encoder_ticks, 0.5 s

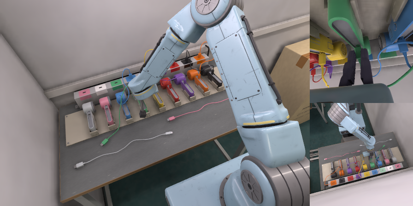R joints 9 50 41 118 -131 48 109, 591 167 74, 59 1 -81, -1 100 0, 11. Torso joints 528. Base. Camera 18 260 640, 65 -19 -73, -36 -93 -8
2147,2617,2517,3385,560,2593,3284,11,528,0,0,2048

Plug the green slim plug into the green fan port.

2152,2608,2520,3381,598,2573,3261,0,527,0,0,2048
